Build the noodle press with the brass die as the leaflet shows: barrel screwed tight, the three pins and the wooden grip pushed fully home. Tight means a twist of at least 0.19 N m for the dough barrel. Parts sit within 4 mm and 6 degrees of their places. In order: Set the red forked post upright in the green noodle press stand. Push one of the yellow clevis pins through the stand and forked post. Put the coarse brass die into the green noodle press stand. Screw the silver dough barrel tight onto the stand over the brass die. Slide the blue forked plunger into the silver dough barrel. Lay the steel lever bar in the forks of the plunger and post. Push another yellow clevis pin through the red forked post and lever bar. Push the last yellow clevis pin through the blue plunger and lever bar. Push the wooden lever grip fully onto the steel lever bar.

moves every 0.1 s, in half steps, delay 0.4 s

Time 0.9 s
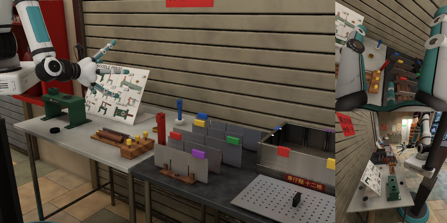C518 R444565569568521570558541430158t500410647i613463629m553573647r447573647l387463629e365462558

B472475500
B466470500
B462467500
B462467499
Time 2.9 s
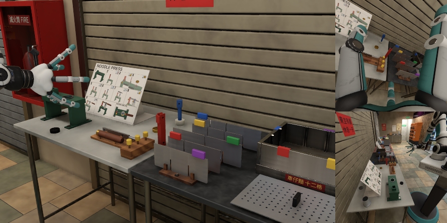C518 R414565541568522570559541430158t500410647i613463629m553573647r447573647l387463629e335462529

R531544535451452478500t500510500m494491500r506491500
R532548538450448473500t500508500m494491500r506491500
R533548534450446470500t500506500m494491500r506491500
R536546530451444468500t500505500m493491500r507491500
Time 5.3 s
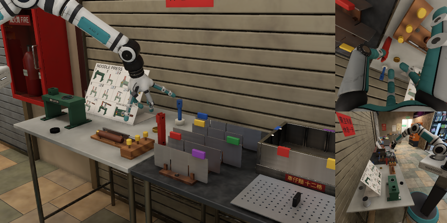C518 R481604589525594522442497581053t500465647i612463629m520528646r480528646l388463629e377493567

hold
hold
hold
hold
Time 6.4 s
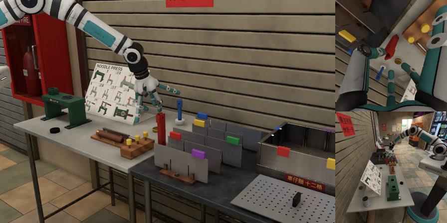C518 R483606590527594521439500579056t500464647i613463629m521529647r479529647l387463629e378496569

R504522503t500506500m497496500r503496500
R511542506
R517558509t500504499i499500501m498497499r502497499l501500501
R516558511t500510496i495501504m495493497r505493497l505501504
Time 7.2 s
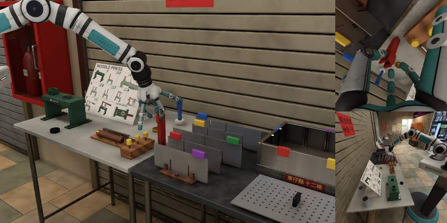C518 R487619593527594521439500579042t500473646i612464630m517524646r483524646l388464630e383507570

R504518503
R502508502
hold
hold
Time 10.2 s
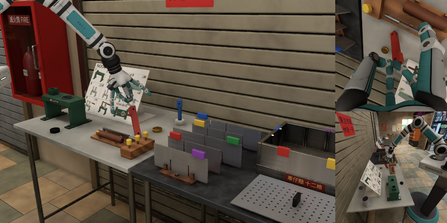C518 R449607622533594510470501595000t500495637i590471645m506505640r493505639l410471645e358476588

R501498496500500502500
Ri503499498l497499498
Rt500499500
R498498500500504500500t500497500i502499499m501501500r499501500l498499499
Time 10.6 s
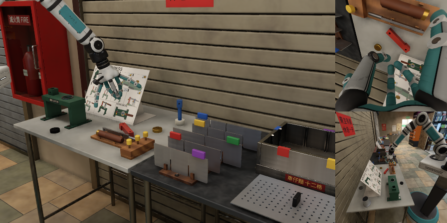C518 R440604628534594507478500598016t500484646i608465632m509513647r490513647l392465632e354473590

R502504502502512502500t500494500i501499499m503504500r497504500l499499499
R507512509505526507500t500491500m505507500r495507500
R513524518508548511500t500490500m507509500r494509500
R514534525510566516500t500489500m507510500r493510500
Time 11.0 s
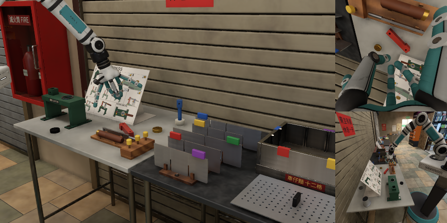C518 R440604628533594507479500598016t500484646i612464630m509513647r490513647l388464630e354473590

R512538528508576515500t500489500m507510500r493510500
R509540530506582515500t500490500m507509500r493509500
R505540531504586513500
R501542529502584511500
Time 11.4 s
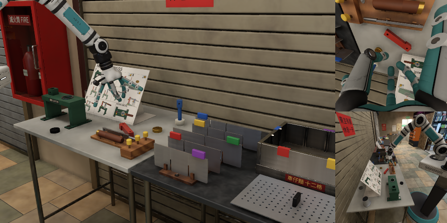C518 R442610632526596501514495599038t500472646i612463629m516522647r484522646l388463629e359481595

R498546524499580508500
R495546519497568506500
R494538511500542502500
R498528502500520500500
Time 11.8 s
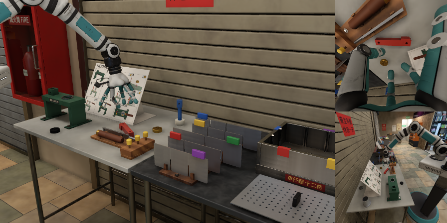C518 R444620639513599491571497570059t500463646i612463629m522530647r478530646l388463629e366495602

R499514496
hold
R498498498500500500500
hold
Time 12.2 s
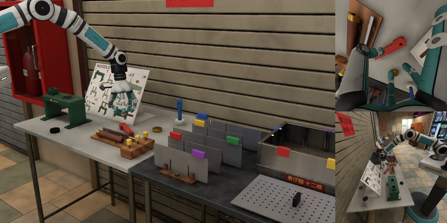C518 R443629642506599485591500541060t500463646i612463629m523531647r477531646l388463629e370506606

hold
R499512496m499500500
R499528494t500504500m497497500r503497500
R502548490502500498500m497496500r503496500
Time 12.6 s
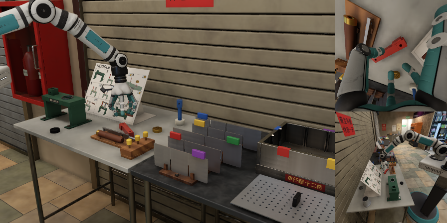C518 R443629642506599485592500540060t500463646i612463629m523531647r477531646l388463629e370507607

R504558488t500504500
R500552490t500505498i499501501m497495498r503496498l501501501
R499538494t500501500i501500500m500499500r501499500l499500500
R499528494
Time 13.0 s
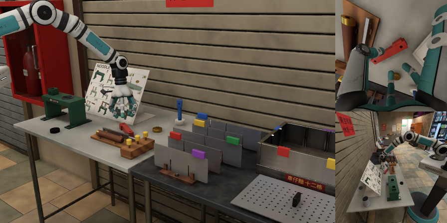C518 R443634641506599485592500540056t500464646i612463629m521529647r478530646l388463629e371511607

R499522494m501501501
R499510496
R498502498
hold
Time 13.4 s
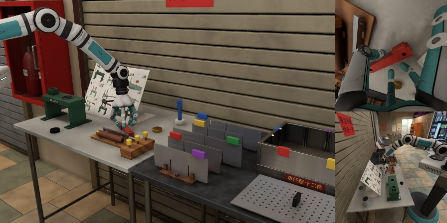C518 R444645640506599486592500540048t500468646i613463629m519526646r481526646l387463629e373518607

hold
hold
hold
Rt500503500m498497500r502497500
Rt500506500m496495500r504495500
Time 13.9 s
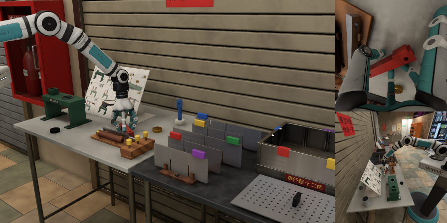C518 R444648639507599486592499540050t500467646i611464630m520526647r481527646l389464630e374519607

Rt500509500m494492500r506492500
Rt500511500m493491500r507491500
Rt500511500m493490500r507490500
Rt500501499i501500499m498498499r501498499l499500499
Rt500507495i499500501m495493495r504494495l501500501
Rt500516488i497501503m491487489r508487489l503501503
Rt500522486i494502505m489484488r511484488l506502505
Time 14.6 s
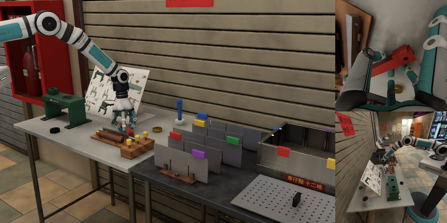C518 R444648639507599486592499540028t500479647i611464630m513518648r487518647l389464630e374519607

Rt500520487i493503506m492485490r508485490l507503506
Rt500521487i493502505m493484491r507484491l507502505
Ri494502505l506502505
Ri494502505m494483491r506483491l506502504
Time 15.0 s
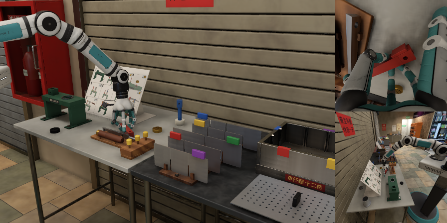C518 R444648639507599486592500540023t500480645i610464632m510516645r490517645l390464632e374519607

Ri494502504r505483491l506502504
Ri496501503m495483491l504501503
Rl505502503
Ri507498495r504483491l500500499
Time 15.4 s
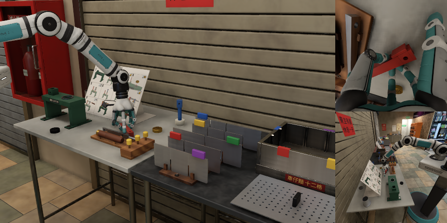C518 R444648639506599486592500540022t500480645i604466637m509516645r491516644l398467639e374519607

Ri509497493l505502503
Ri511497491
Ri510497490r505483491
Ri505498495
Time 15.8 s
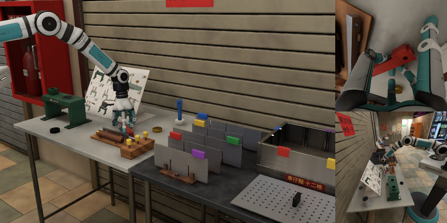C518 R444648639506599486592500540022t500480645i601467639m509516645r491516644l400467639e374519607

Rt500522486i501500499
hold
hold
hold
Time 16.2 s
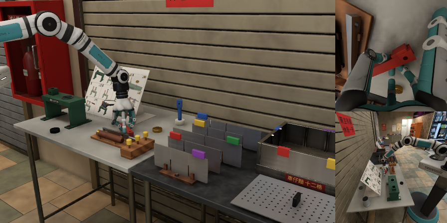C518 R444648639507599485592500540022t500480645i610465632m509516645r491516645l400467639e374519607

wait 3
R500494500
hold
R498494500
hold
hold
R498484500
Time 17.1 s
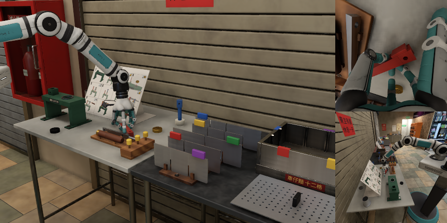C518 R444648639507599485592500540022t500480645i610465632m509516645r491516645l400468640e374519607

R498470498
R498456498i501499499
R498448498
R498452500
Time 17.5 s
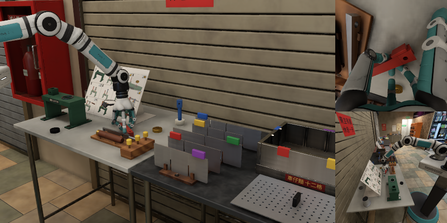C518 R444647640507599486592500540022t500480645i610465632m509516645r491516645l403469641e373519607

R496464497
R498480498
R500486498m496484492r504483491
hold
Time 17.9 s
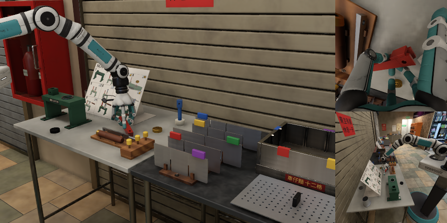C518 R444639640507599487592499540022t500480645i610464632m509516645r491516645l404469642e372511606

hold
hold
hold
hold
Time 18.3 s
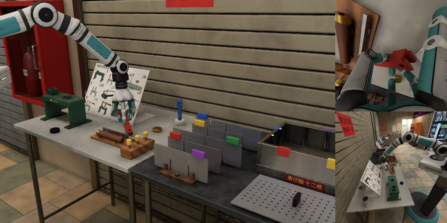C518 R444636640507599486592499540021t500480645i611464631m508516645r491516645l404469642e372510606

R496496497
hold
hold
hold
R496494497498492502500
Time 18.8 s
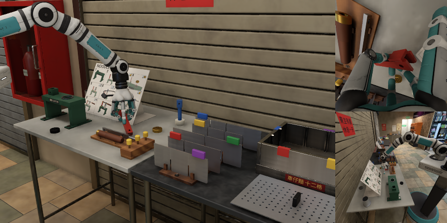C518 R444636640507599486592499540021t500480645i611464631m508516645r491516645l404469642e372510606

R495492495494484501500
R493492495491470503500
R489490494489458504500
R487490492485450506500
R489488492483444507500
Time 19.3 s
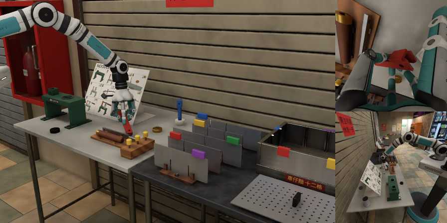C518 R444636639507599485589501546021t500480645i611464631m508516645r491516645l404469642e372510606

R489488490482442509500
R489488490482444509500
R491488492480444509500
R491486492480444511500
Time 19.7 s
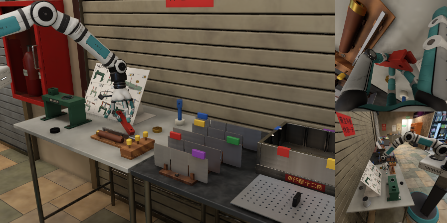C518 R442636638509597479570509571021t500480645i611464631m508516645r491516645l404469642e370509608

R491486492480444513500
R493486493480444511500
R493484493480444511500
R493482493478446513500
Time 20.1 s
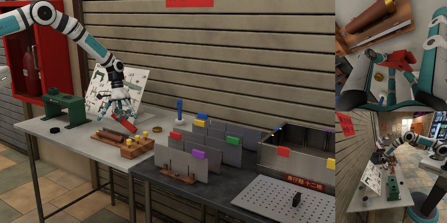C518 R440634636513594469526527593021t500480645i611464631m508516645r491516645l404469642e368508610

R493484493477446515500
R495484495477446515500
R496482497477446515500
R494482497475448516500
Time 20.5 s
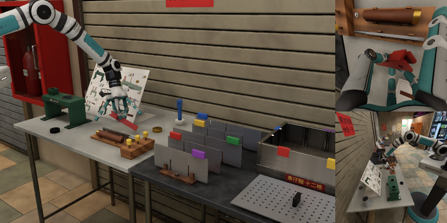C518 R439632634518591462488540591021t500480645i611464631m508516645r492516645l404469642e366507612

R495482495475448516500
R496482497475448516500
R498480500475448516500
R498480500473450516500
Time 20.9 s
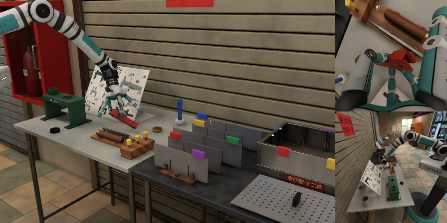C518 R439629633525586456448550569021t500480645i611464631m508516645r492516645l404469642e364506614

R498480500471450516500
R498480502471450517500
R498478502470452519500
R500478502471452517500
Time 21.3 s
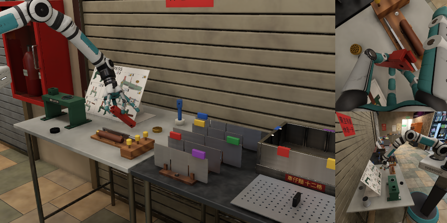C518 R439626633533580450418551526021t500480645i611464631m508516645r491516645l404469642e362505616

R499478504469452517500
R499478506467454519500
R499478506467454519500
R499478506467454517500
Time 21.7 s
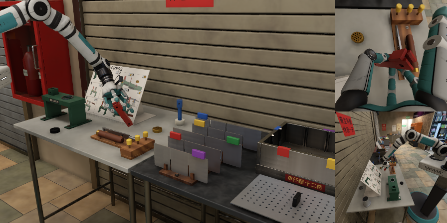C518 R440622634542573447410538482021t500480645i611464631m508516645r491516645l404469642e360504617

R499484506469458517500
R499494506471464514500
R498508502483478507500
R496514499493492503500
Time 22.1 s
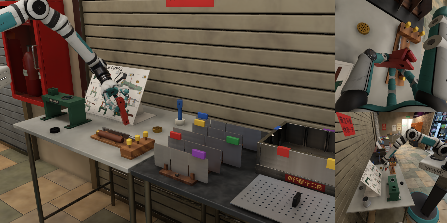C518 R440619635551566446420515443021t500480645i611464631m508516645r491516645l404469642e358503619

R498510500
hold
hold
R496494497
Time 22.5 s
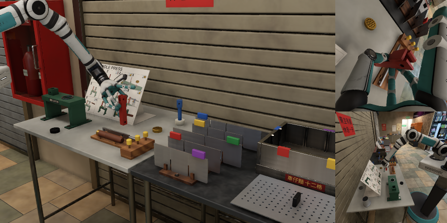C518 R441620636556563446431500428021t500480645i611464631m508516645r491516645l404469642e357505621

hold
hold
R496504499498500498500
R496514501494500497500
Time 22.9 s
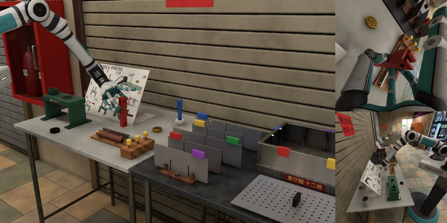C518 R441621636556563446431500428021t500480645i611464631m508516645r491516645l404469642e358506621

R496518501494500497500
R496516501496500497500
R496512499
R498510500
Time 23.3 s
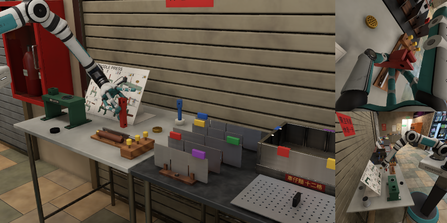C518 R441623636557561445430500428021t500480645i611464631m508516645r491516645l404469642e358508622

R498508500
R496506497
hold
hold
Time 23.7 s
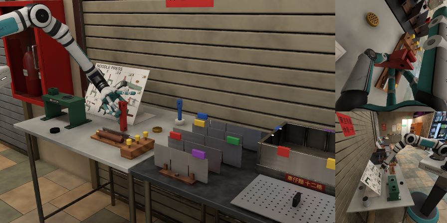C518 R440627637557560444430499428021t500480645i611464631m508516645r491516645l404469642e358512623

R498498498
hold
Rt500506495m503502499r498502499
Rt500492498m504505500r496505500
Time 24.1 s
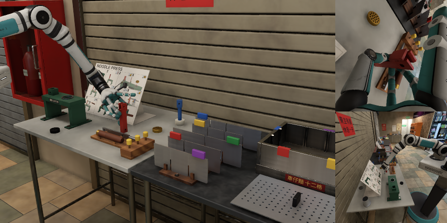C518 R440629637557560444431499428021t500480645i611464631m508516645r491516645l404469642e359513624

Rt500492497
Rt500491497m504505499r495504499
R498500498t500487500m504505499r496505499
Rt500490503i503499497m506505500r495506500
Rt500494505i505499495m508507502r493508502
